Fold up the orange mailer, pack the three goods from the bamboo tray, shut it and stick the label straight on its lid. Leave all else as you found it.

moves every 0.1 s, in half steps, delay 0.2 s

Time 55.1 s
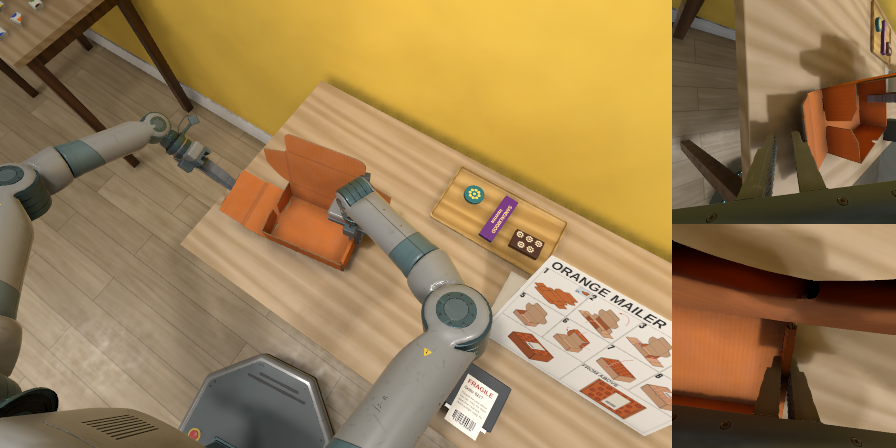C569 R503752337500600500591500458009e540654266 L415752380564571470564429470023e326670336

hold
L522494485499498498513
L541492474497498495527
L559490466497498493500
L565488465497500493509
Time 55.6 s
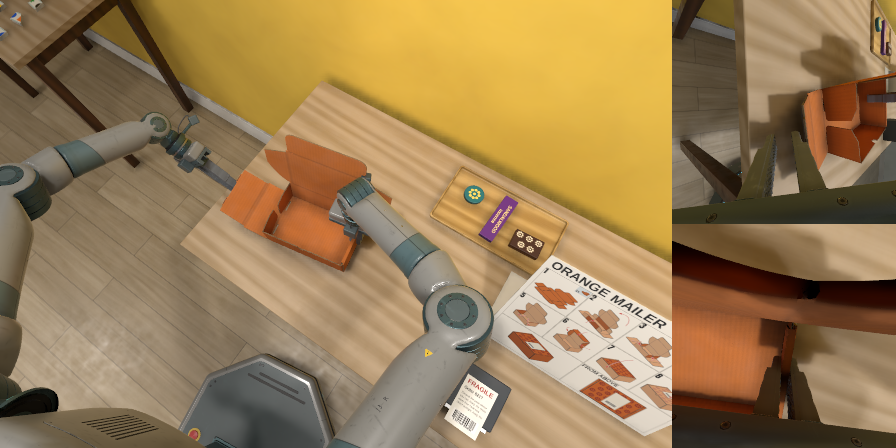C569 R503752337500600500591500458009e540654266 L416752379564570470564429470047e326671336

L567488464496500491500e527512505
L575492461495500489508e530516504
L583500455494500487500e538524507
L586510452493502490503
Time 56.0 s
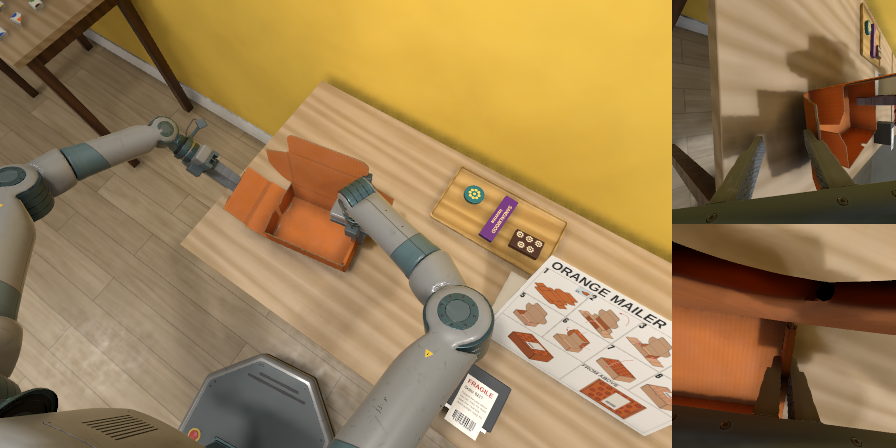C569 R505752337502600500591499458009e540654266 L424749375568566469560425472065e327671336

L581502456494502492500
L564474468496502491500
L558460464
L558456464499502498500
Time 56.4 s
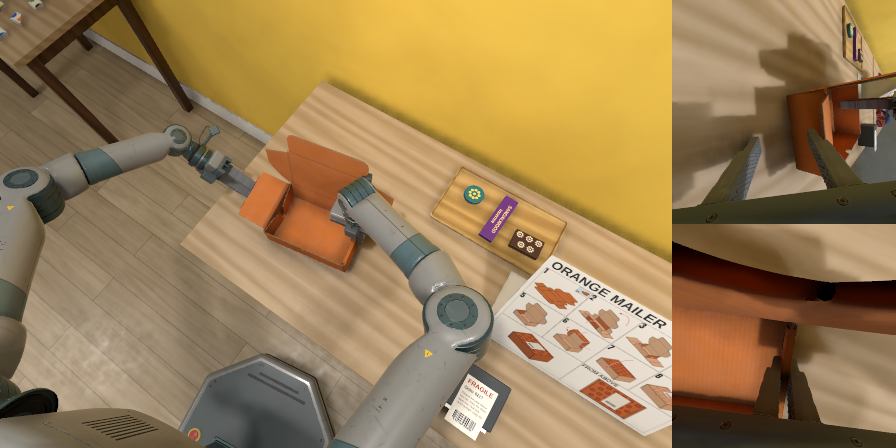C569 R505752337501600500591499458009e540654265 L436748370573559467554420476068e331675336

L558460464
L564462462e532476516
L576462458498504501500e543478517
L582466453
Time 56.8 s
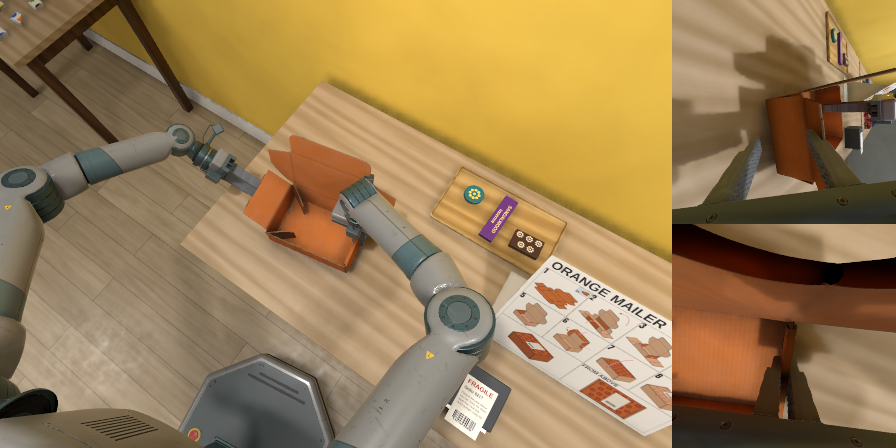C569 R506752336501600500591499458009e541654264 L442742367575558467553418476065e331672337

L573478457
hold
hold
hold
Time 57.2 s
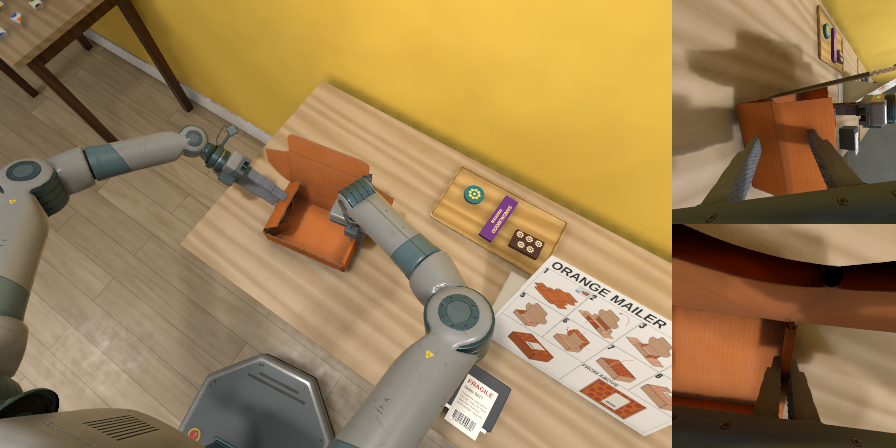C569 R504752337501600500591500458009e540654266 L454737361574557466552418476068e337670339

hold
L500498496500500500497
hold
hold
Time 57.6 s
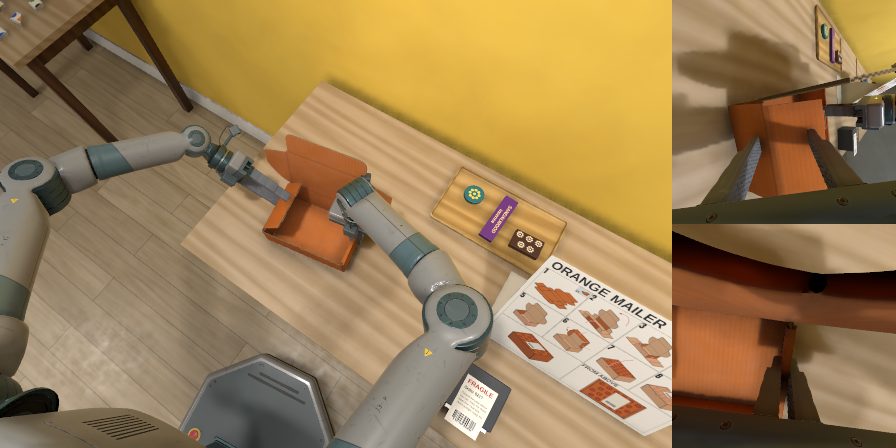C569 R503752337501600500591499458009e540654266 L454737361574557465552418476068e337670339

hold
hold
hold
L506504495509500520500
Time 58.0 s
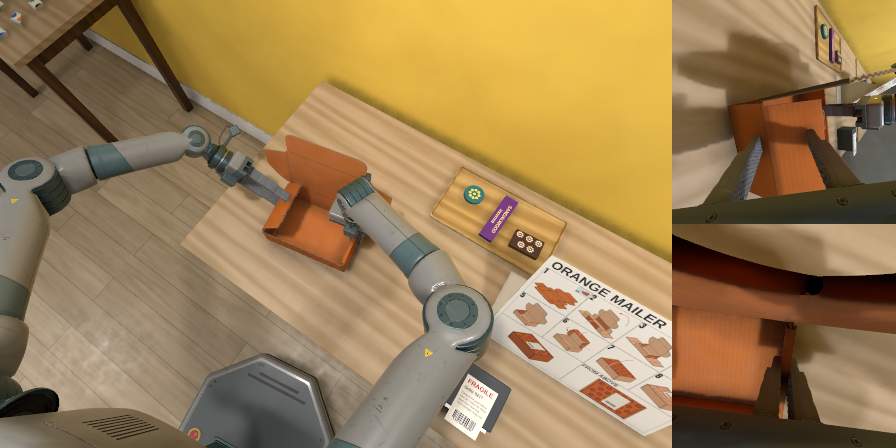C569 R503752337500600500591500458009e540654266 L454737361575557465552418477066e336670339

L510508493519500540500
L514512491526502556500
L514514491529500562500e599376529
L510516493529500564500
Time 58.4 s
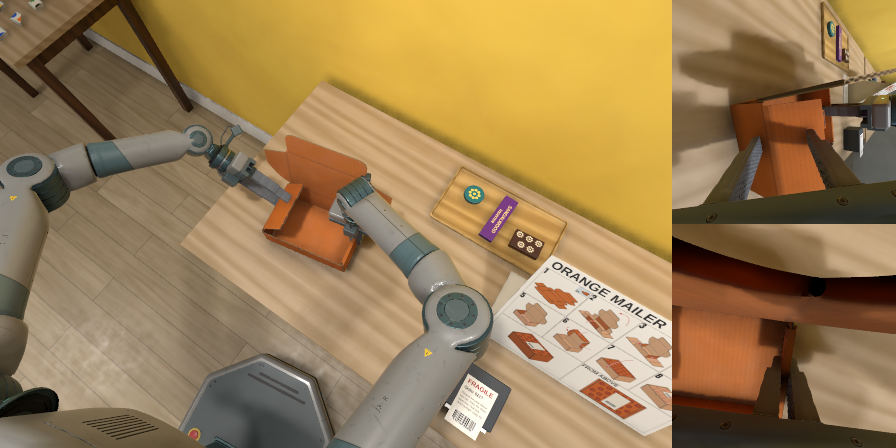C569 R503752337501600500591499458009e540654266 L454738361567567469561426473065e341661342

L506516495531500563497
L503516497529500564500
L502516499529500564496
L500516500529500564500e655446483
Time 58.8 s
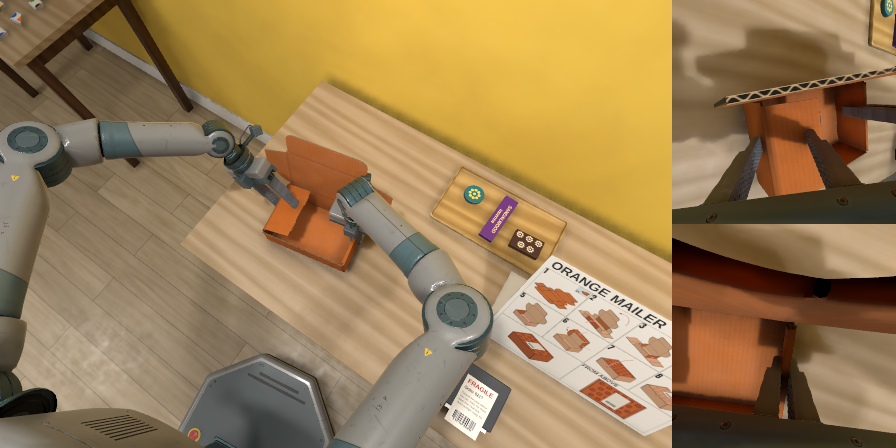C569 R504752337501600500591499458009e540654266 L456741360540590481582456463063e359642344

L498516501530502561496e646478478
L496524502525500548500e616504479
L495532503518500534500e583522484
L489540505510500522500e549540491
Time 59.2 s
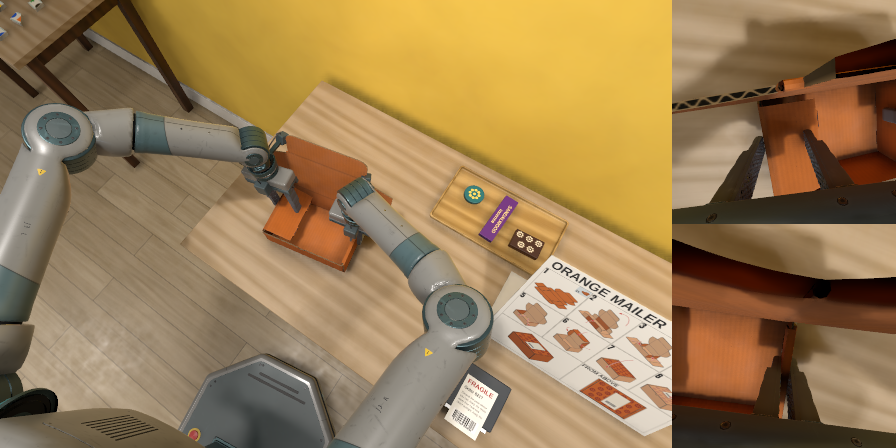C569 R504752337501600500591499458009e540654266 L456743360506600496591493458056e381635342

L481540507508500516488e527550496
L472526511506500513500
L467514511503500507490
L472504511502500504490
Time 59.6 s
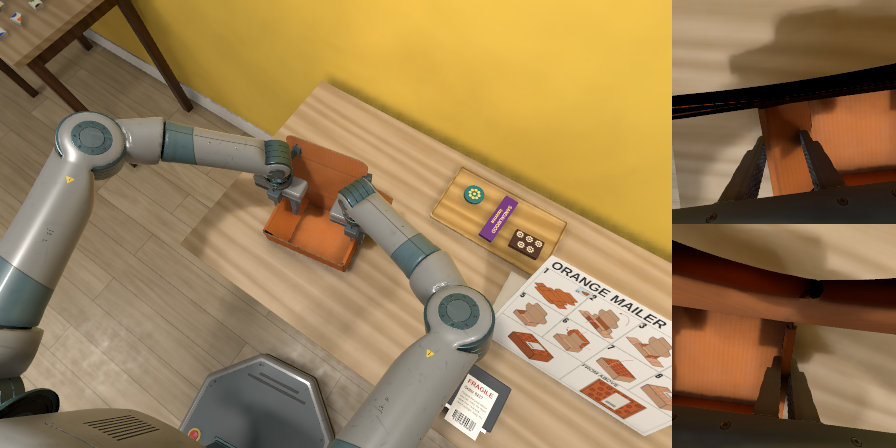C569 R504752337500600500591500458009e540654266 L454749361493600503591508459044e387640341

L481500507501500502490
L490498502503500501465
hold
hold
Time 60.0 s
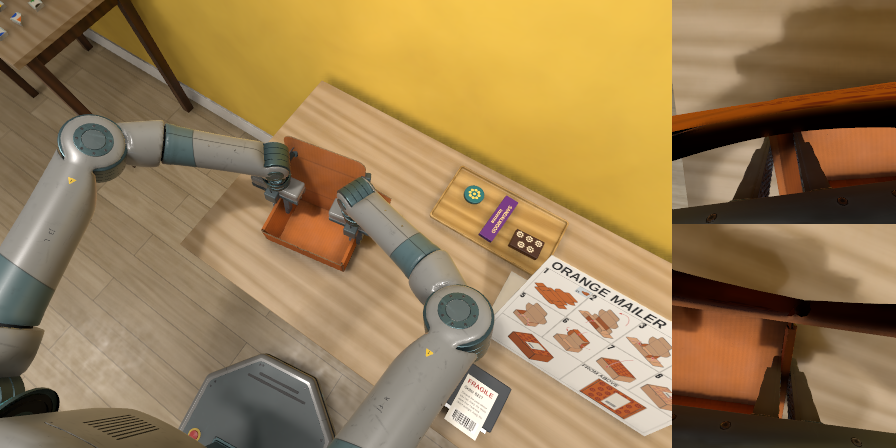C569 R503752338500600501591500458009e540654266 L451750362491600503590509458024e385640341

L494500501502500504500
L496498502498500496500
L498496501496500486500
L497496499497500488500
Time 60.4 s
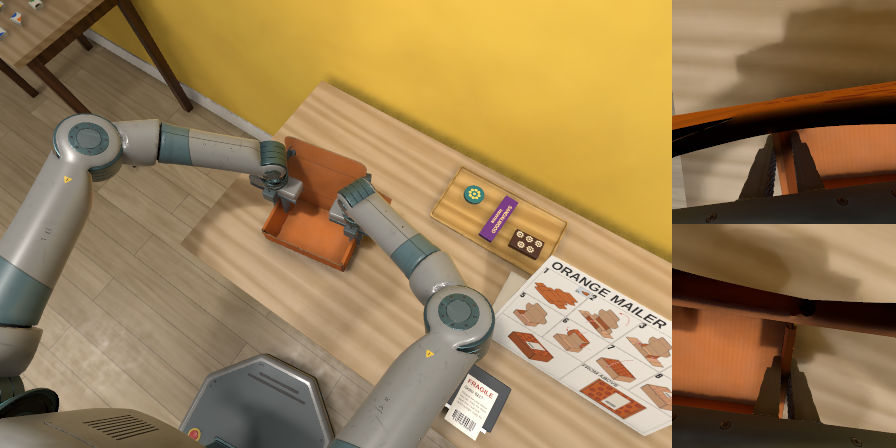C569 R503752337500600501591501458009e540655266 L451750362493600502591507458019e382641342

hold
L501496497500500500500
hold
L501496497
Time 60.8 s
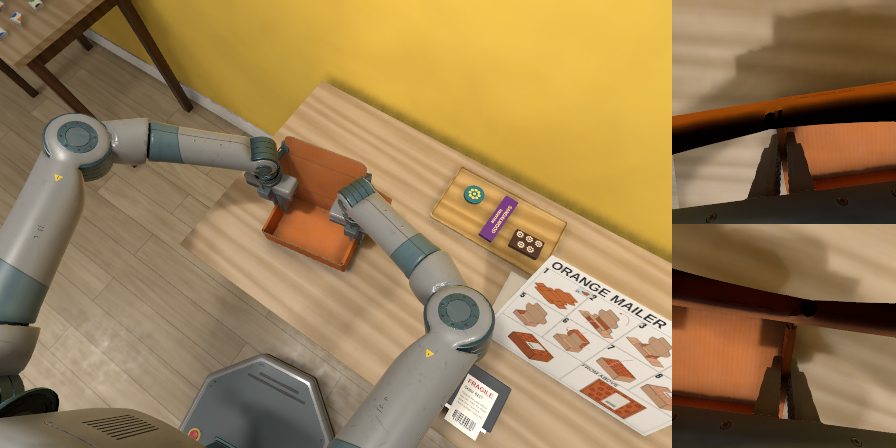C569 R504752337501600500591500458009e540654266 L450750363500600500591500458009e378641343

hold
R497498499500500500523
hold
hold
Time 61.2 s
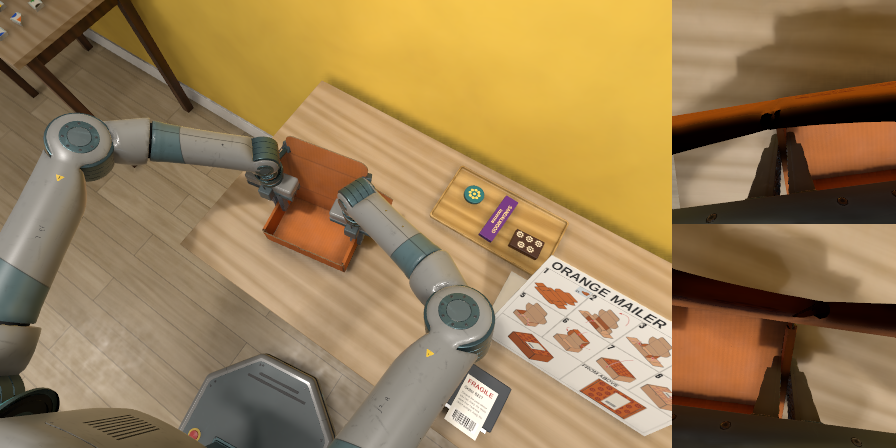C569 R504752337500600500591500458011e540654266 L451750363499600500591501458009e379641343

hold
R502476499
R503436503
R504398505504500498500
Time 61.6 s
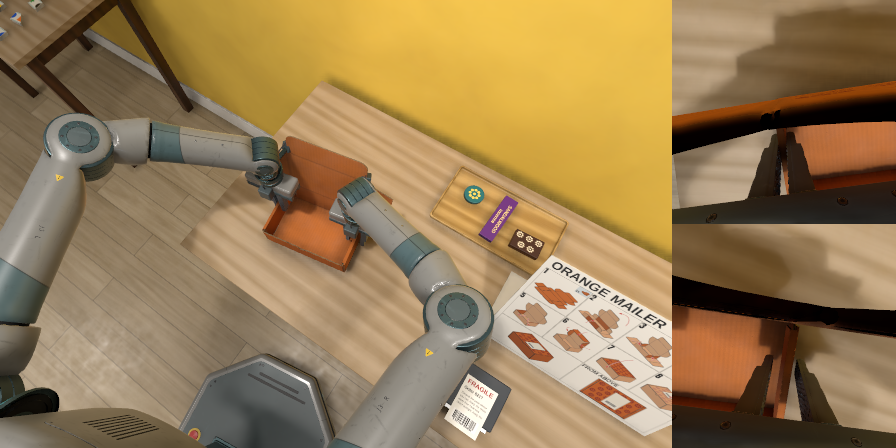C569 R504752337500600500591500458032e540654266 L451750363499600500591500458009e378641343

R500374500511500495500e518426487 Le506506499
R473388495524500489490
R430426491538500482500
R387464489549500477487
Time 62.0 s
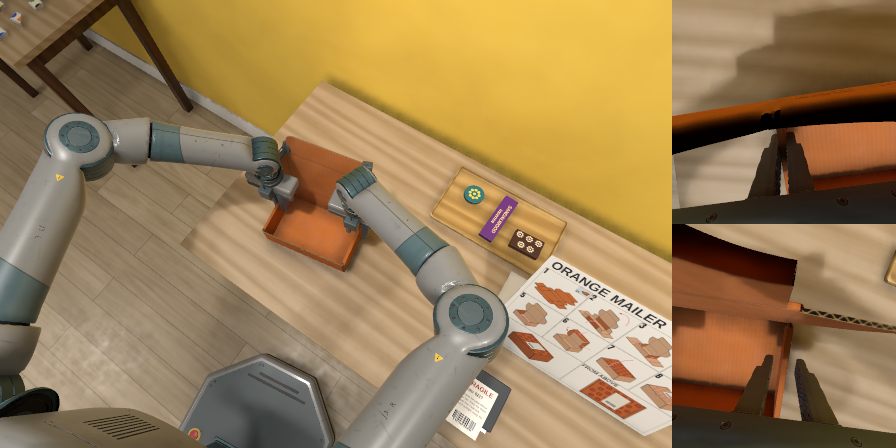C569 R502733338504600508591500458022e543643263 L451750363499600499591500458009e379641343

R362484491556498474500
R352488494560498472488
R349488497563500473500
R348490509555498481500e387532583
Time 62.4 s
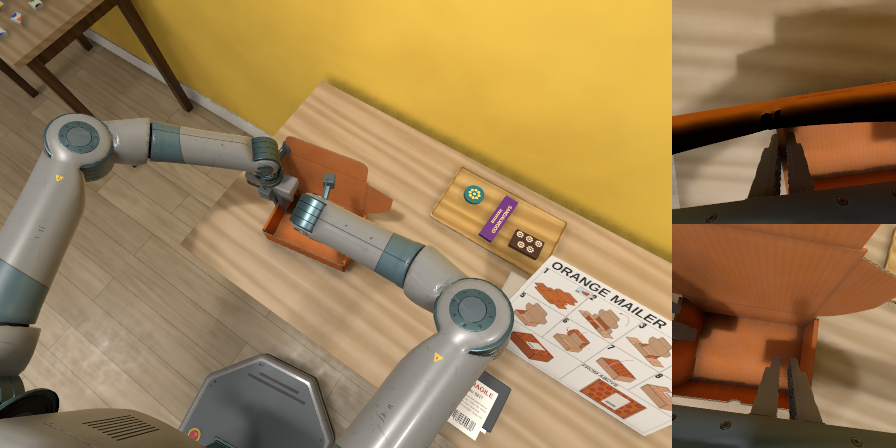C569 R484730337517593534591498459000e538639268 L451750363499600500591500458009e379641343

R345496528541494494500e386536577
R347502546527490505500e394536562 Le502506499
R352508562517488512500e406540550
R378516556509490514500e420540537
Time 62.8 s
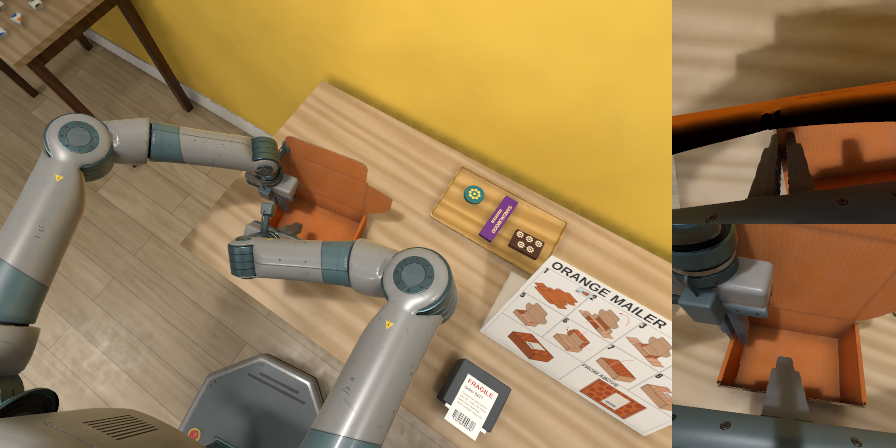C569 R460730340522579557592502461000e520644280 L451750363499600500591500458009e379641343

R419524540504492509500
R462530518
R496532500
R510532493
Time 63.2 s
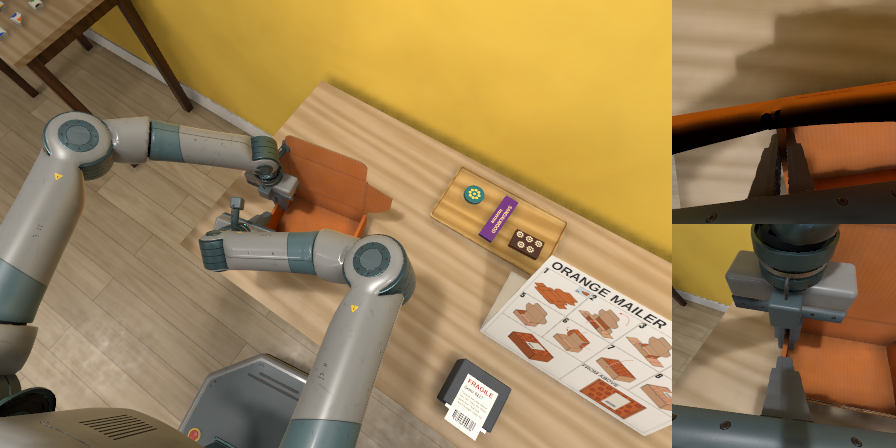C569 R444733348515578560593508465000e509650285 L450750363499600499591500458009e379640343

R514532491
R508532494
R505530496
R505532496e498516501
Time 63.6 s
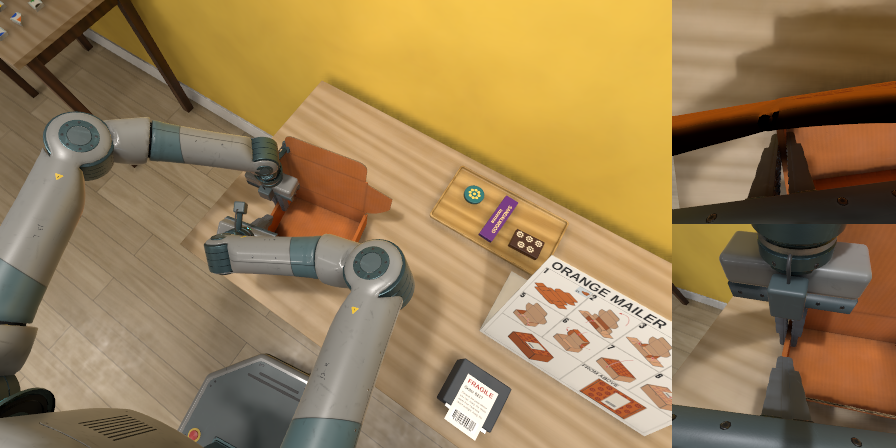C569 R445737348514578561594510466000e511654285 L451750363500600500591500458009e379641343

Re496516502
hold
hold
hold
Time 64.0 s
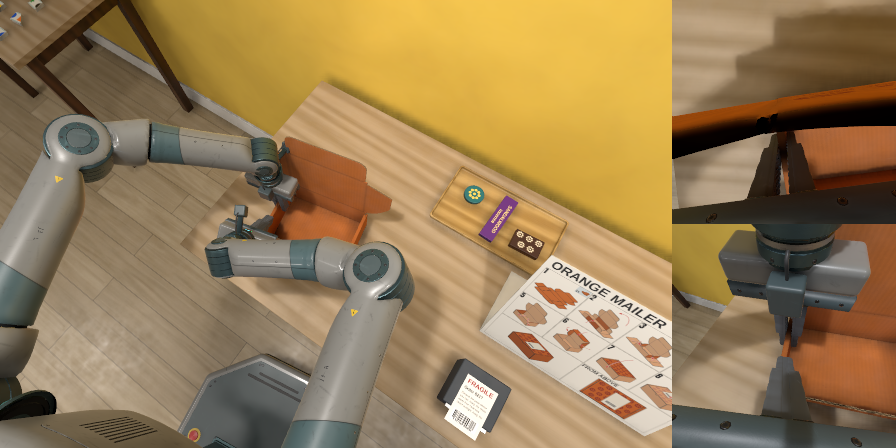C569 R445738348514577562594510466000e510654285 L451750363500600500591500458009e379642343

hold
L499494498500500500508
hold
L499494498
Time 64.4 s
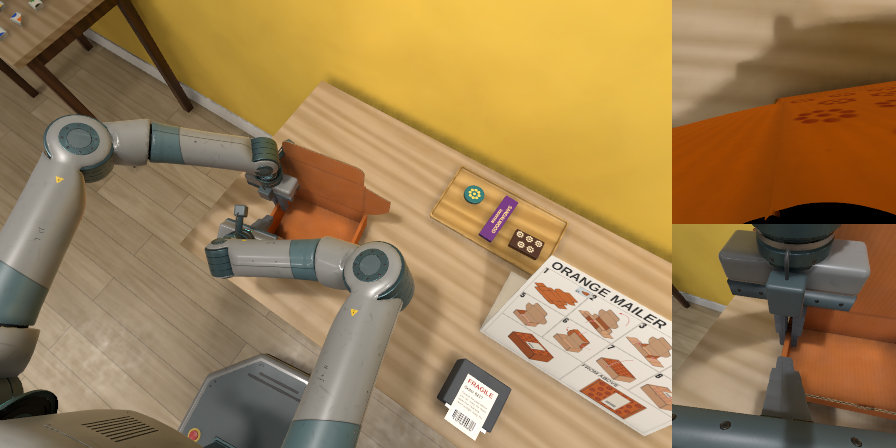C569 R445738348514577562594510466000e510654285 L451750363500600500591500458009e379642343

hold
hold
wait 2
R504500498496502500500 L498494496500500500490
R510474498491504500500
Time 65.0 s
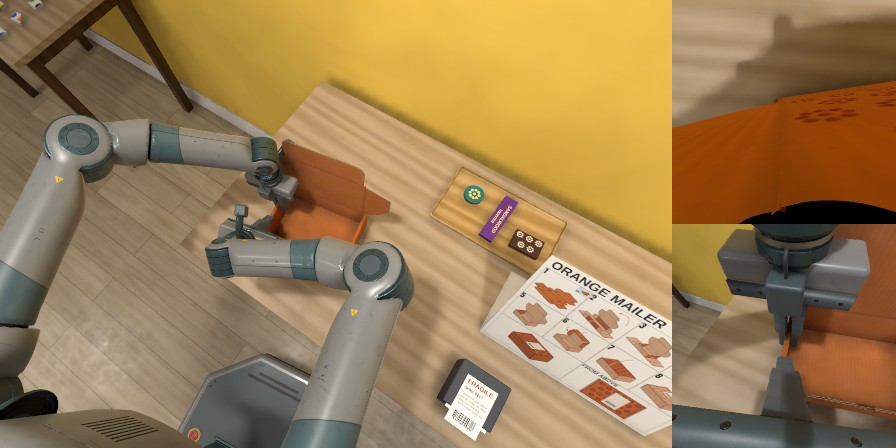C569 R445738348514577562594510466000e510654285 L451750363500600500591500458010e379642343

R539452489474510497500e514442498
R572436475459516493500 L499494498
R605448465454516495500
R623472461457510498500e575454463
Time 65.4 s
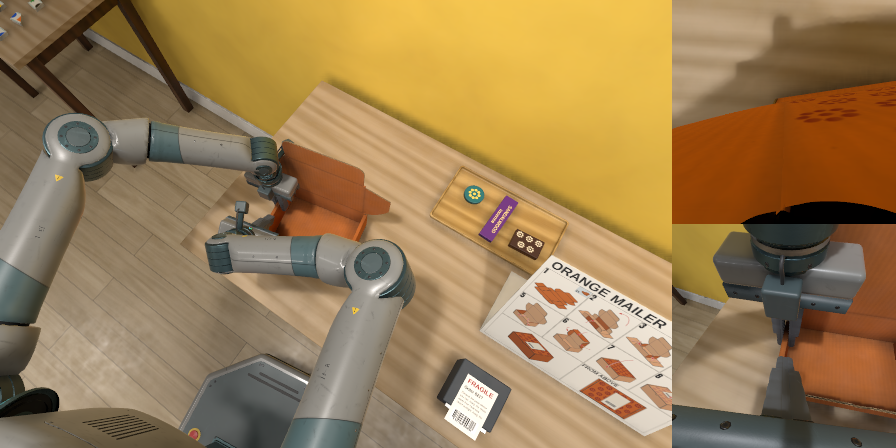C569 R448735347517581556593506463000e512648284 L450750363500600499591500458009e378642343

R636494461463506502500e593472448
R645502466469506504500e595486443
R643510462468504506500e591494440
R642506463469504504500e580494443
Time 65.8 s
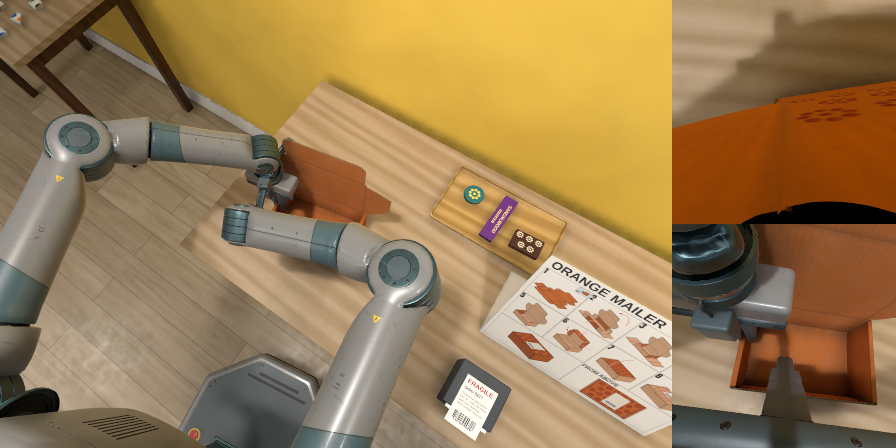C569 R468730342521591535590495457000e525641277 L451749363499600499591500458009e379641343

R642506463469504504500e571498445
R636508466470504503500e561502450
R606516473
R569526481489502501500
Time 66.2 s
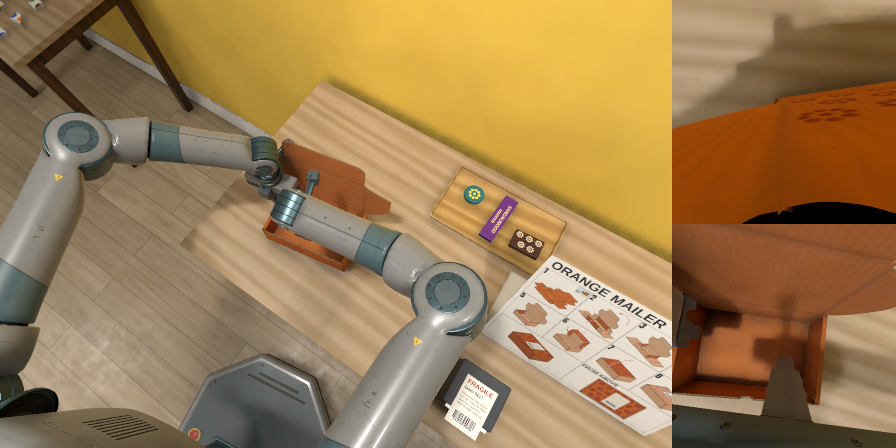C569 R491731336519597518589490456000e538640268 L451750363500600500591500458009e378641343

R529532491
R504532498
R495532503
R492534502
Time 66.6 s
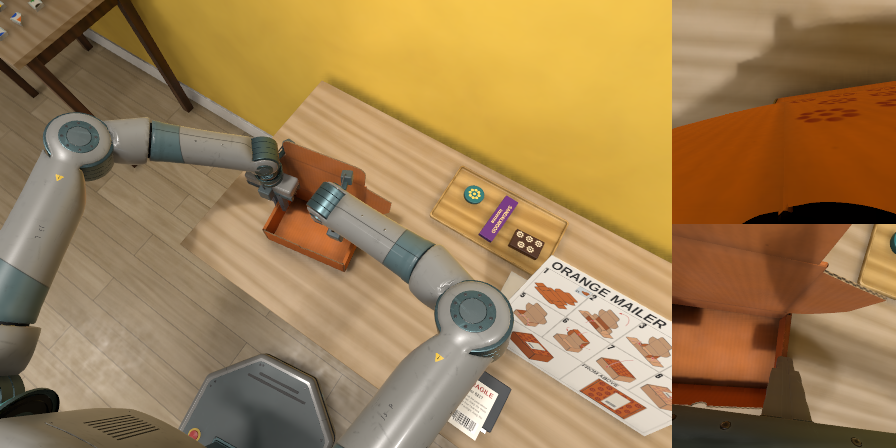C569 R502736334518598511589488456000e542643265 L451750363500600500591500458009e378641343

R494532501500500500500
R495528498
hold
R497520497
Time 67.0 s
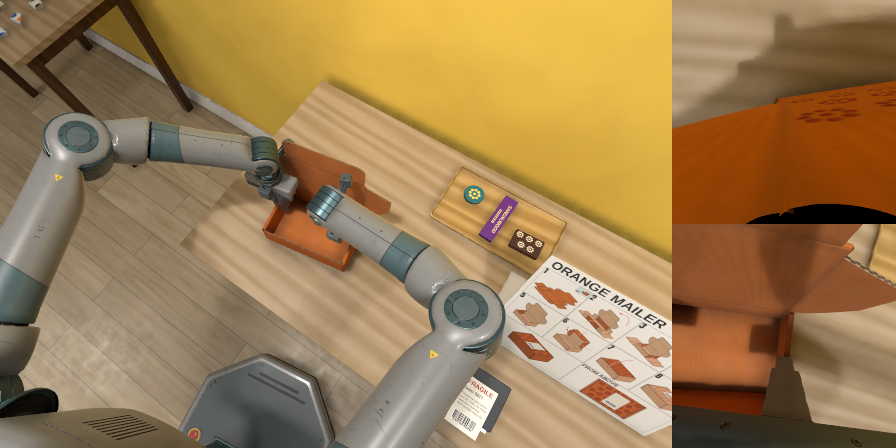C569 R501739334519598511589488456000e540645266 L450750363499600500591500458009e379641343

R498494496
R497464495499500503513e505476496 Le502502499
R489432481502498508500e521460479
R478402466504498514525e531446468 L498492496
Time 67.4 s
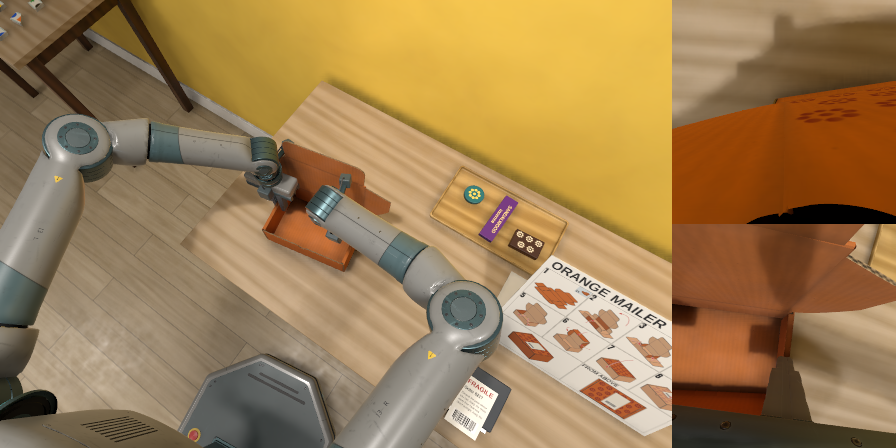C569 R501739334519598510589487456000e540645266 L450750363500600500591500458009e378641343

R470392450505498520500e543448454 L497478495
R469398448503498521500 L499462494
R478428462 L501450497
R487460477500498509500 L499450498
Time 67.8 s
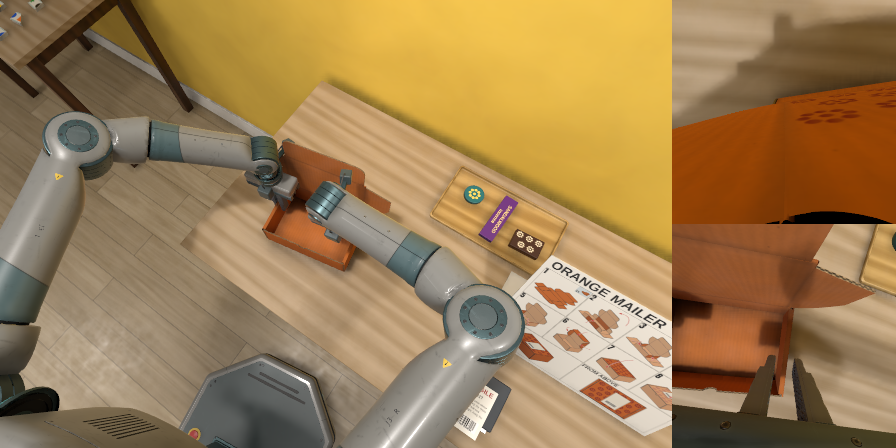C569 R498725329512599512590495457025e547635259 L451748363500600500591500458009e378639343

L498462501
hold
hold
hold
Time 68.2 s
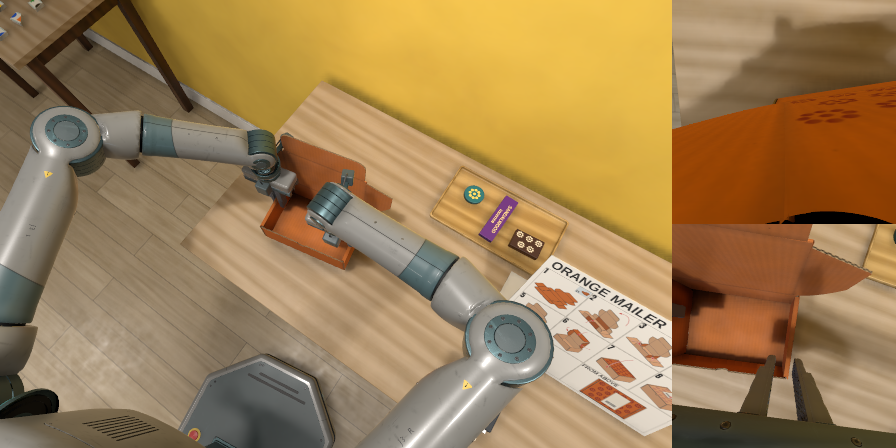C569 R496718326506599513591500458025e549633257 L451742363500600500591500458009e377636343

hold
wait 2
R497498499
R496498500 L497498497
hold
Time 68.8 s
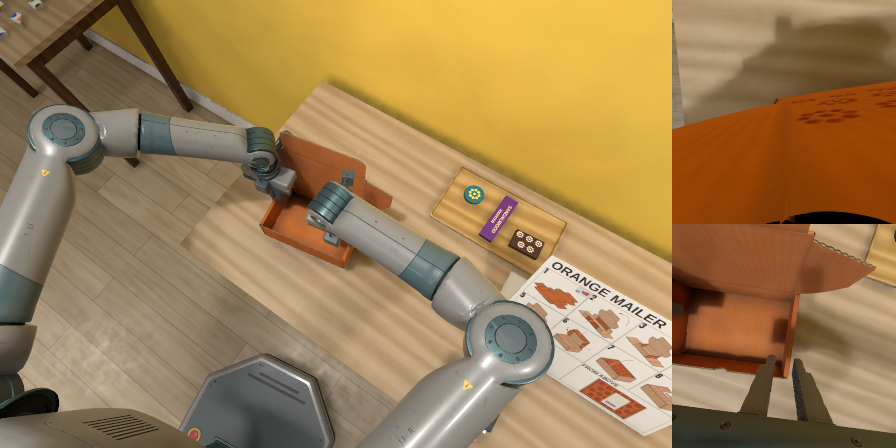C569 R496718326506599512591500458025e549633256 L451741363500600500591500458009e377636343

hold
L497498499
L499498498
hold
hold
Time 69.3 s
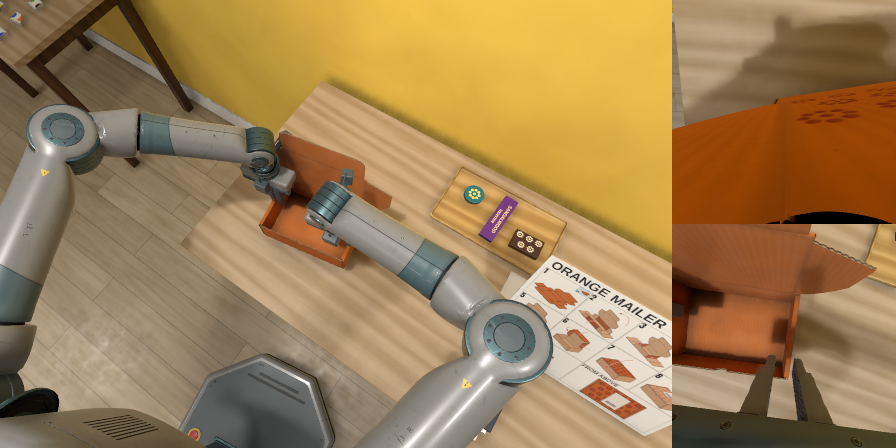C569 R496718326506599512591500458025e549633257 L450741363500600500591500458009e376636343

B501497504
B506488514
B513475529
B520463543
B525454553
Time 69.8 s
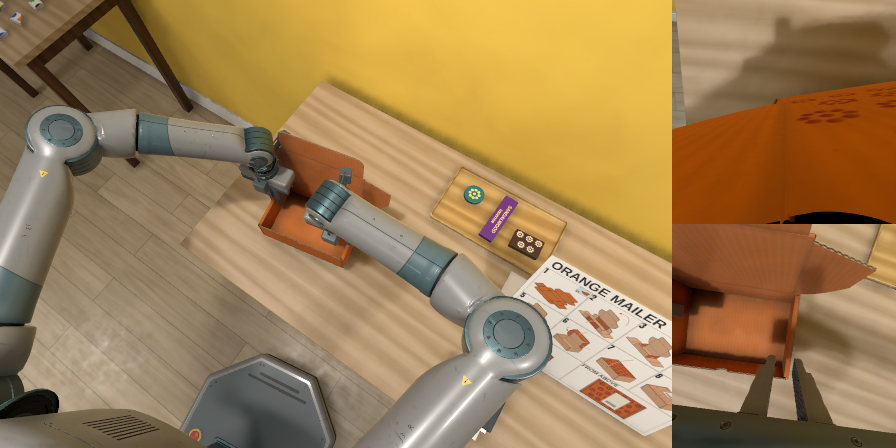C569 R495718328506599513592499460025e551633263 L448741364500600500592500461009e376636341

B529449560
B531447563
B530449562
B526454556
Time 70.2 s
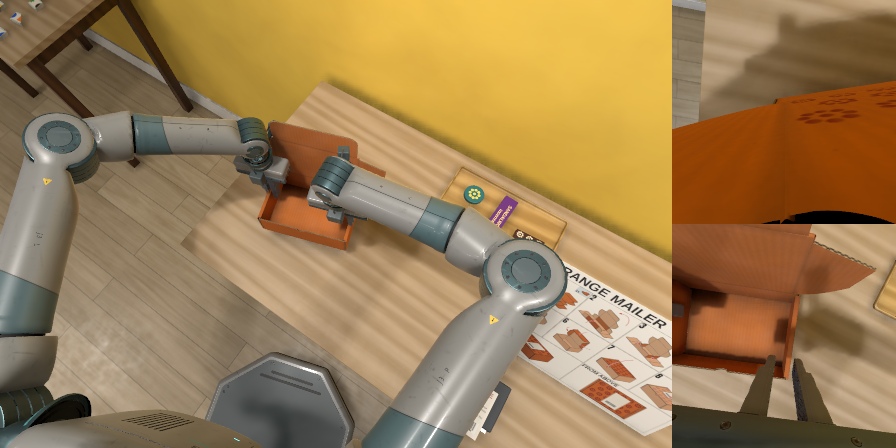C569 R496718343503599513597500476025e562634289 L444741371499600500597500476009e375636337

B521462546
B515472533
B508485518
hold
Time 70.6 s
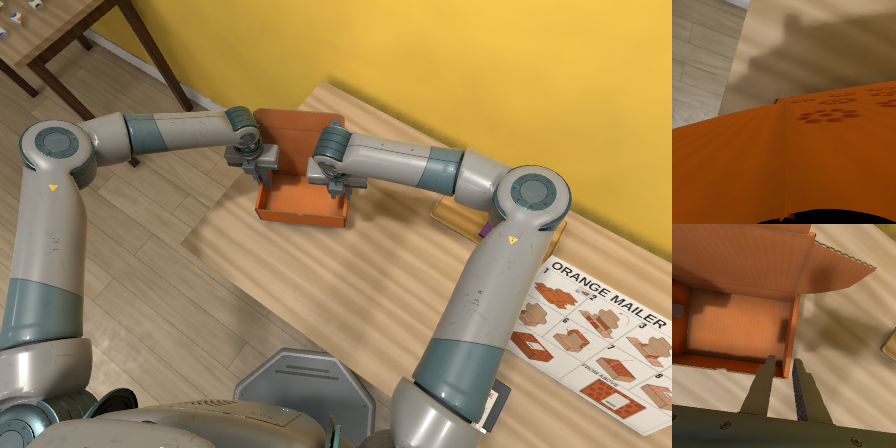C569 R493718358501599514600500491025e566633312 L438741377500600499600500491009e375635333

hold
hold
hold
hold
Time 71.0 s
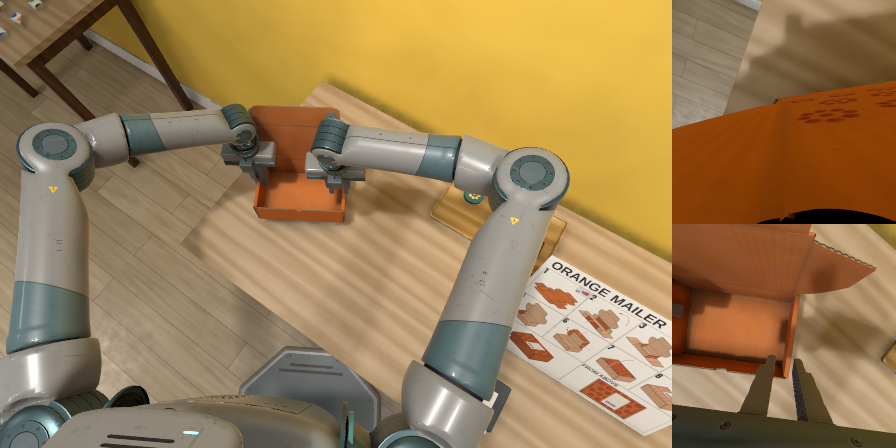C569 R492718359501599514600500493025e566633314 L436741377500600500600500493009e375635333

hold
hold
hold
hold
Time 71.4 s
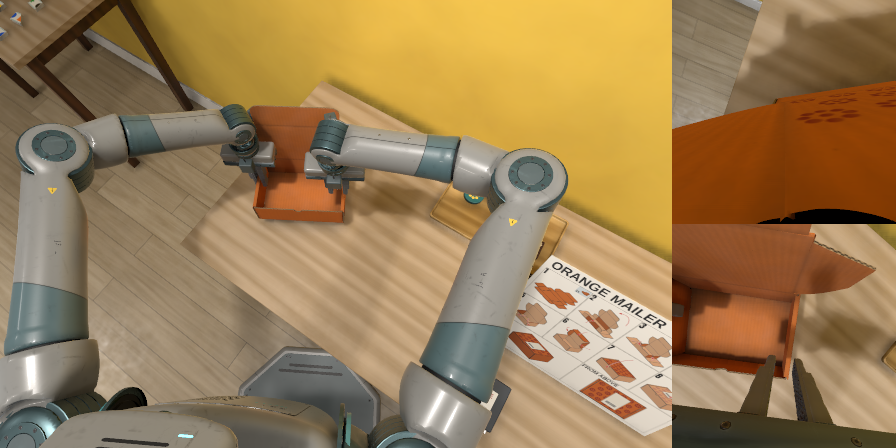C569 R493718359501599514600500493025e566633314 L437741378500600499600500493009e375636333

hold
hold
R534522468498506500504 L484502477
R570544441498514500508 L467506458
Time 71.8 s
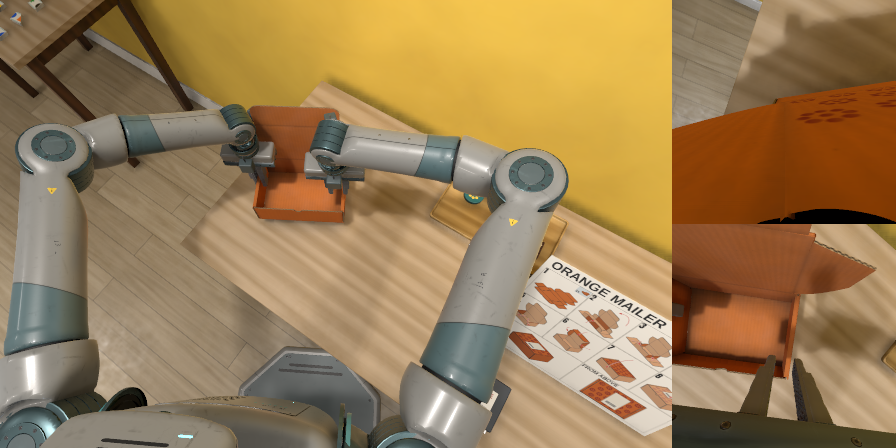C569 R492718359501599514600500493025e566633314 L437741378500600500600500493009e375636333

R609558428496520502500 L454508441
R632552437496524502503e603534431 L451512435
R648540463494524502500e603520423 L460526445
R655530485494524502504 L471542460
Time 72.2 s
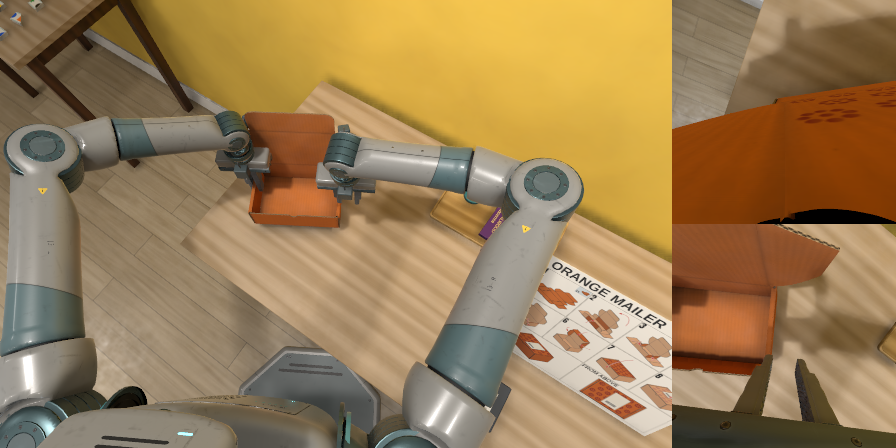C569 R506726350502599512599500484036e580638306 L431743370500600500600500493009e367634331

R658520501494524502500 L482544477e496520500
R661516507494524502503 L491534489e502516502
R663516509494524500500 L496518494e502514502
R663514507494524500504 L500506496502500500523e502512502
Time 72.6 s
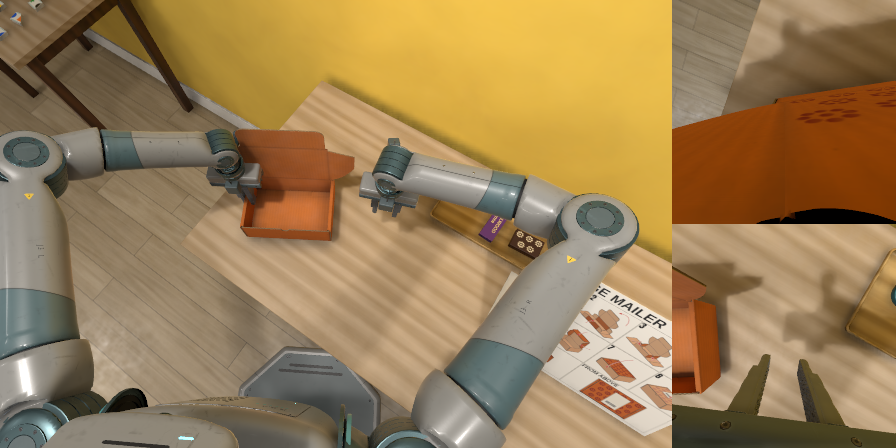C569 R529730349501600509596501472043e595640292 L427749366500600500600500493009e364636330

R663514509496522500500 Le504506502
R661512509496522500504 L500494498
R661514511496524500500 L500464500
R661514511496524500503 L500430498
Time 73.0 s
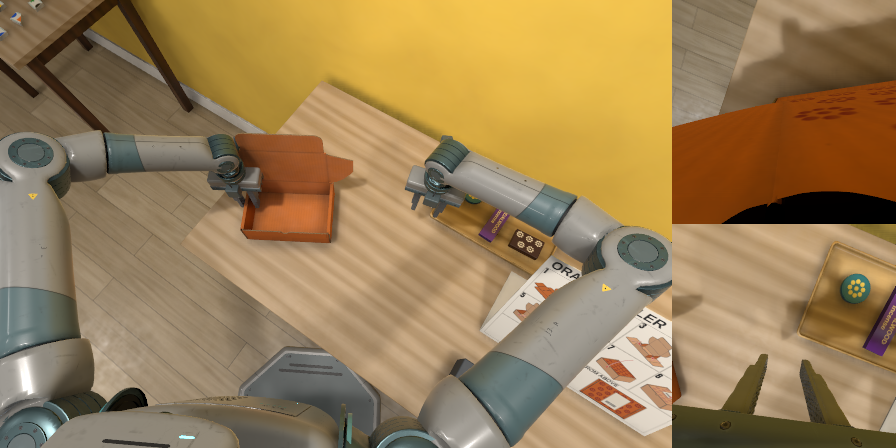C569 R555733351501600506592501460051e605642280 L427750365500600500600500493032e364637330

R661514509496524500500e522512468 L500398496508500499500
R661514507496524500504e515510479 L495382490514500499500
R661512509496522500500e507508487 L477388486514500497500
R653512507496522500500 L458408477508500495500
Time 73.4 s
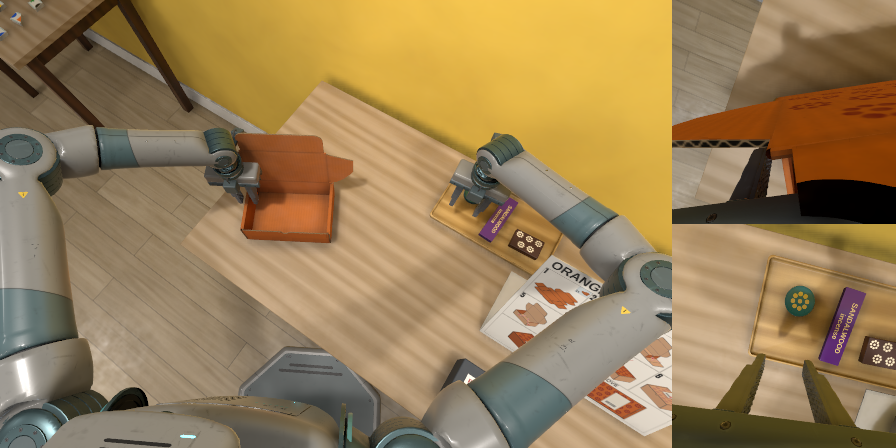C569 R585736353500600502585501447058e609644273 L427737365500600504600500493032e361628328

R609506506498516500500 L430440471504500494500
R558502504 L411464464501502492500e406482448
R518498501 L399480459499502492500e393496439
L395484455499502492503e381522430
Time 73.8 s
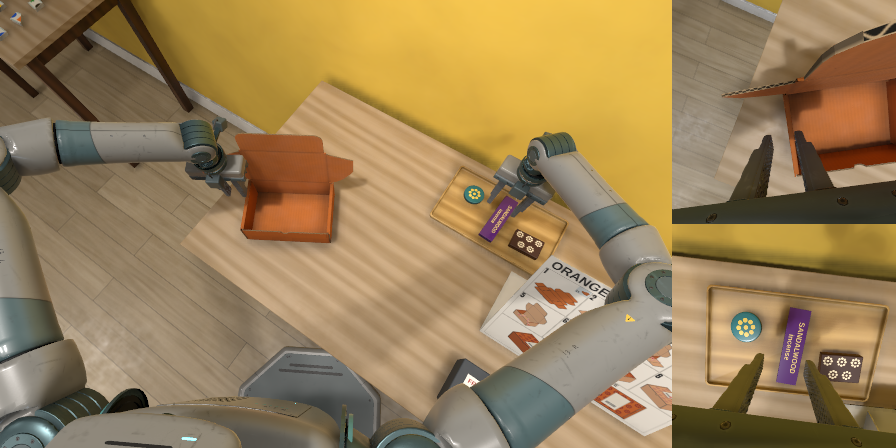C569 R605738354499600500579501439058e610646272 L421725362502600508600498493032e348621320

L392486453499500492500
L399488457501500492500
L426492469
hold
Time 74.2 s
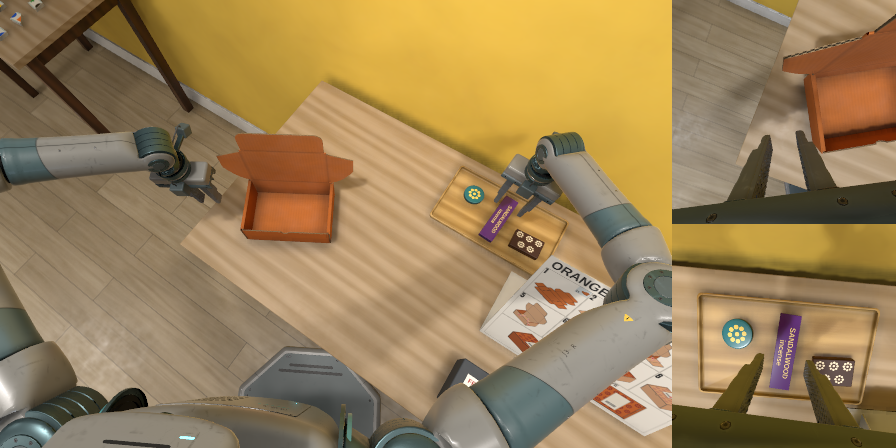C569 R606738354500600500579500438058e610646272 L402723354508599508599493492035e328624308

hold
hold
hold
hold
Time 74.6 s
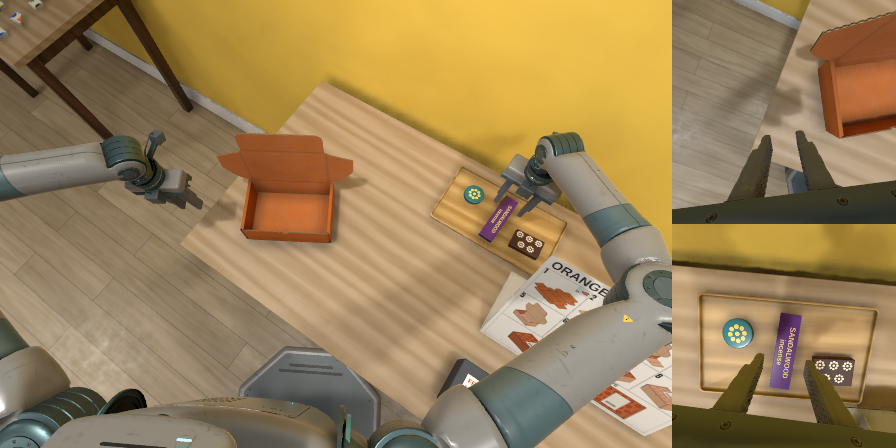C569 R606738354500600500579500438058e610646272 L397722352509599509599491492035e323625304

hold
hold
hold
hold
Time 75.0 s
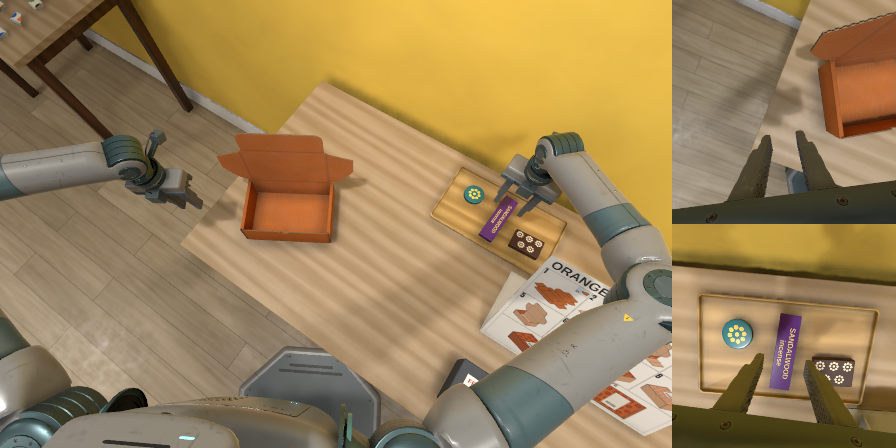C569 R606738354500600500579500438058e610646272 L397722352509599508599492492035e323625304

R498532496
R498566494
R497596490498502500500
R499600490
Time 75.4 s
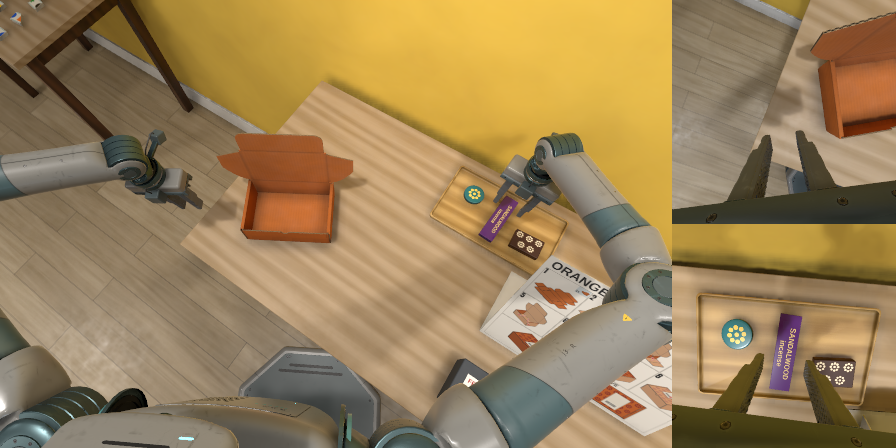C569 R606742354500600500579500438058e610648273 L397722352509599508599492492035e324625304

R499580492
R498554496
R498526496
R498510496502500500496
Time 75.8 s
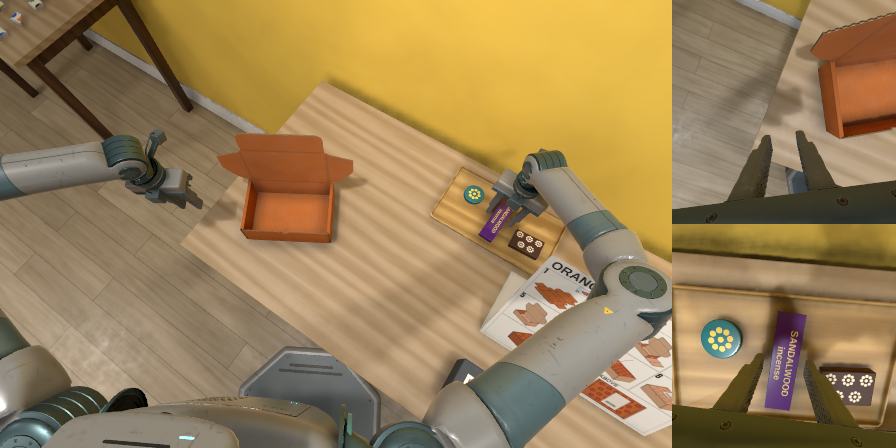C569 R606756353500600499578500438058e608654275 L397722352509599508599492492035e324625304

hold
R500498498500500500496
R500498498500500500500
R500498500500500500496
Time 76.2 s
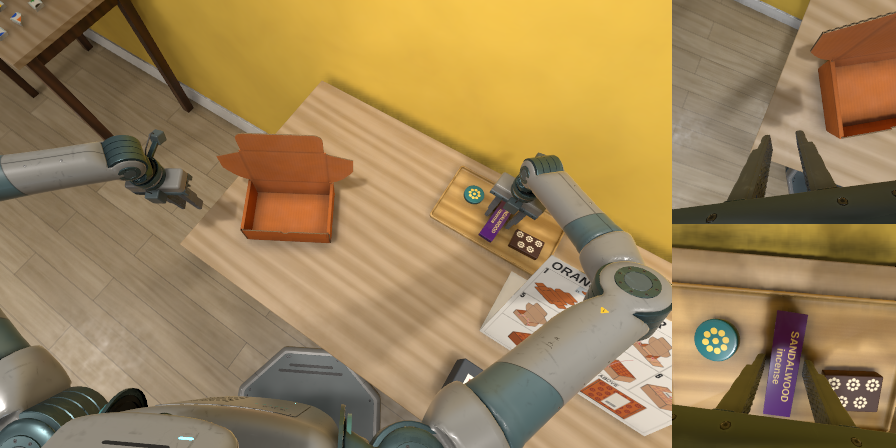C569 R606758353500600500578500438050e608655275 L397722352509599508599492492035e324625304

hold
R498496498500500500496
hold
R498496498500500500496
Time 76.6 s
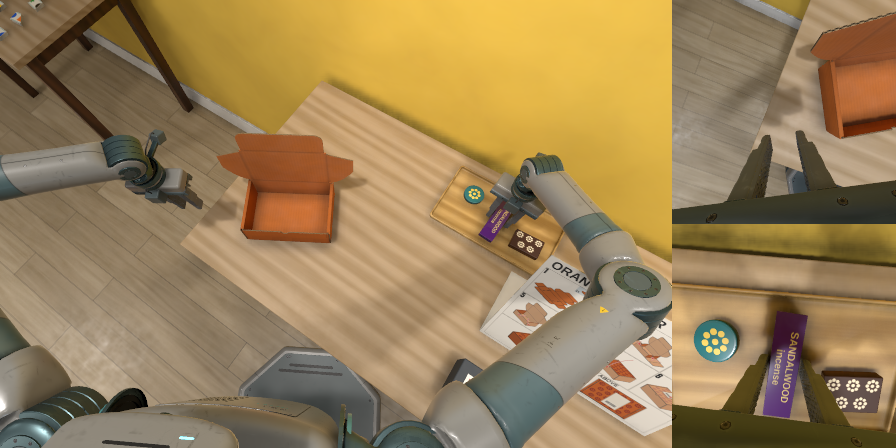C569 R606758353500600500578500438042e607655275 L397722352509599508599492492035e324625304

hold
R500498498500500500496
hold
R498488498e496492506
R496444498e504470498
